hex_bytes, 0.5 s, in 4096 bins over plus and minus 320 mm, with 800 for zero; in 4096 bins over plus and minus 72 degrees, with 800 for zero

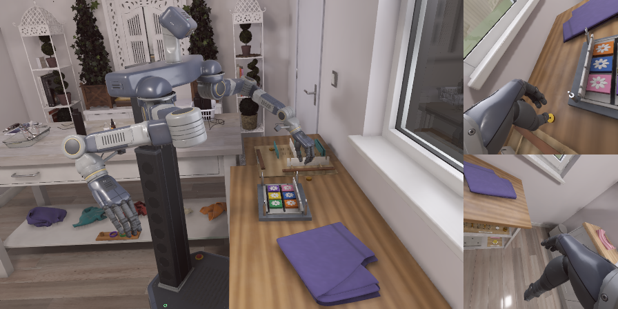R -328 500 726, 0 100 0, 79 0 -61, 96, tips 15 -12 123, 21 106 124, 4 106 125, -13 107 122, -28 104 102. L 309 635 1359, 2 100 -2, -69 3 72, 16, tips 15 -31 124, 24 -62 126, 7 -62 125, -10 -40 66, -21 -39 59. Base. Camera 755, -2 40 92, 100 5 0

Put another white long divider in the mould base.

8028018018008008000008008008008008008008008008008008008008008008006079018167E280DA5AD61800800800800800800800800800800800800800800800800800800
